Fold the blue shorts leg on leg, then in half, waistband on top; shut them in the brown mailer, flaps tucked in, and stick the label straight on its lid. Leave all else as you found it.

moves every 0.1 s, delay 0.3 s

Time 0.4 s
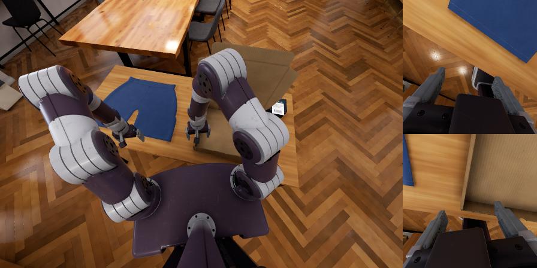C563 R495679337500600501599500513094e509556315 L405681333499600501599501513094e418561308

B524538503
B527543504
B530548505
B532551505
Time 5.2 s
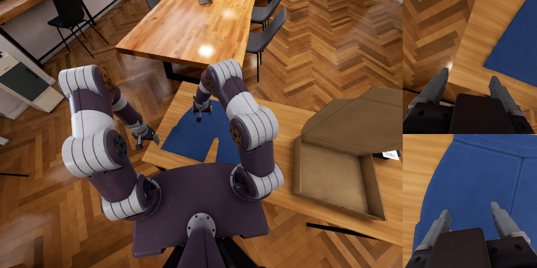C563 R503688386503595530600498497080e516575331 L429690334500600500599500487078e433565315

R506504541508504500500 L518505501500506500496
R505504537508503500500 L517505500500505499500
R504504533508503500496 L516505499501505499500
R504503527506503500500 L513504499501505500500
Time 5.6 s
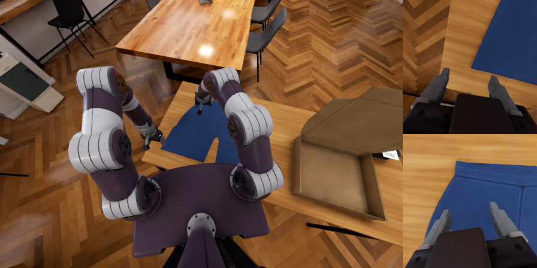C563 R505691405505591540600499491076e518586337 L437693334499600500597501477074e440568318

R504502522505502500500 L510502500500504500496
R502500516504501500500 L507501500
R501500509503501500500 L505501499500501500500
hold
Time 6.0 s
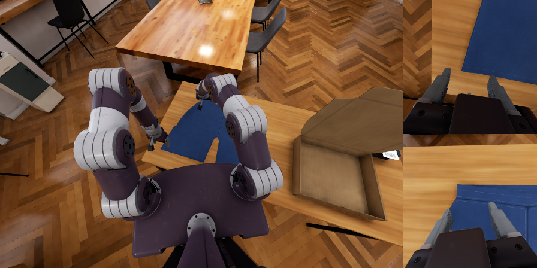C563 R507693417507588548599499487072e519594340 L442695335500600500595500470070e444569319

R500499500501500500497
R500499499500500500497
R500499499
hold
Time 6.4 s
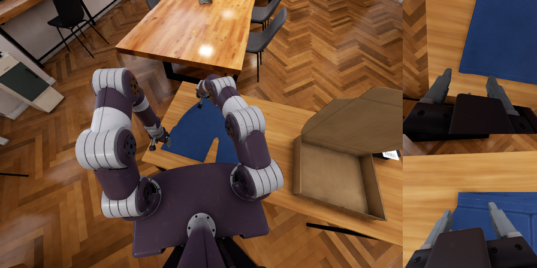C563 R508693419507586550599500486070e519596340 L444696335500600500595500469070e445570319

hold
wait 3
R501498498 L501499499
hold
hold
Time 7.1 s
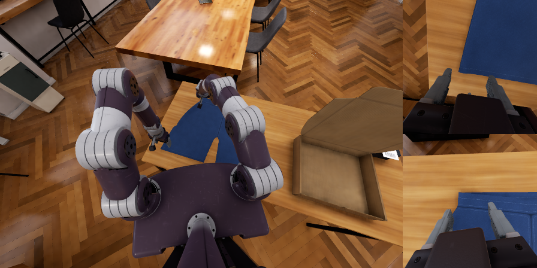C563 R507693420507587549599500486069e519596341 L444696335500600500595500469070e445570319

hold
R500501501 L500501499
R499505505500502500500 L501505499500500500497
R498510510500504500500 L501510499
R497513513500504501497 L501513500
